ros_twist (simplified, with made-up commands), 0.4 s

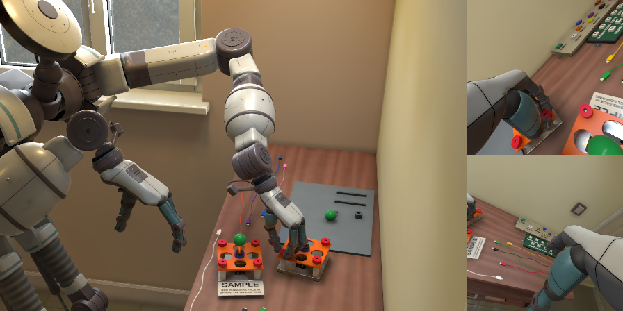R 619 -331 318, 0 0 -100, 100 0 0, 119, tips 21 -14 152, 30 130 154, 6 130 155. L 789 66 72, 1 1 -100, -98 17 -1, 12, tips 23 -41 152, 35 -74 155, 9 -72 154. Base. Camera 1216 -1279 1059, -35 82 -45, 92 40 1

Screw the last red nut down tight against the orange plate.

right_twist: {linear: {x: 0.000, y: 0.000, z: 0.000}, angular: {x: 0.00, y: 0.00, z: 0.00}}
right_gripper: {position: 0.119}
right_thumb: {thumb_x: 0.000, thumb_y: 0.000, thumb_z: 0.000}
right_index: {index_x: 0.000, index_y: 0.000, index_z: 0.000}
right_middle: {middle_x: 0.000, middle_y: 0.000, middle_z: 0.000}
left_twist: {linear: {x: -0.001, y: 0.000, z: -0.001}, angular: {x: 0.00, y: 0.00, z: -0.96}}
left_gripper: {position: 0.000}
left_thumb: {thumb_x: 0.000, thumb_y: -0.004, thumb_z: 0.000}
left_index: {index_x: 0.000, index_y: 0.000, index_z: 0.000}
left_middle: {middle_x: 0.000, middle_y: 0.000, middle_z: 0.000}
cmd_vel: {linear: {x: 0.000, y: 0.000}, angular: {z: 0.000}}
